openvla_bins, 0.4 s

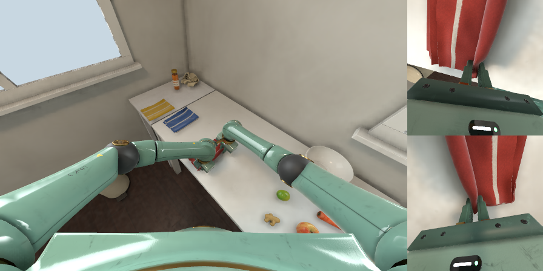R 111 83 781, -9 53 84, -66 -66 35, 11. L -10 165 717, -9 52 85, 65 67 -35, 13. Base. Head 0 52. Camera 682, 0 -62 -79

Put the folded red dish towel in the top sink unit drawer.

124 124 130 128 128 128 13 125 125 130 127 129 127 16 128 128 128 128 128
